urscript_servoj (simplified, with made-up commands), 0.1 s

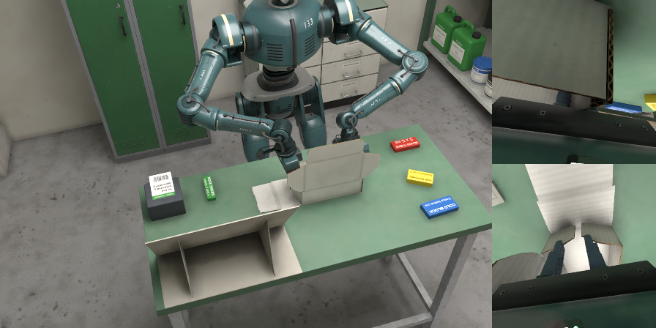R joints 74 37 -87 99 75 -75 -28, 477 -120 892, 11 14 -98, -99 1 -11, 35. L joints 73 32 -105 105 28 -66 93, 508 101 847, 61 -3 -79, 2 100 -2, 10. Torso joints 424. Base. Camera 1575 -506 2122, -70 15 -70, 26 96 -6
right: servoj([1.2844, 0.6543, -1.5247, 1.7201, 1.3027, -1.3028, -0.4953])
right: rq_move(175)
left: servoj([1.2690, 0.5665, -1.8368, 1.8336, 0.4905, -1.1564, 1.6185])
left: rq_move(231)
set_torso([0.424])
set_base([0.000, 0.000, 0.0000])

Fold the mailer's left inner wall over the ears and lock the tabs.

right: servoj([1.2686, 0.6433, -1.5372, 1.7004, 1.3085, -1.2995, -0.5053])
right: rq_move(172)
left: servoj([1.2359, 0.5440, -1.8516, 1.7722, 0.4777, -1.1333, 1.6241])
left: rq_move(235)
set_torso([0.422])
set_base([0.000, 0.000, 0.0001])
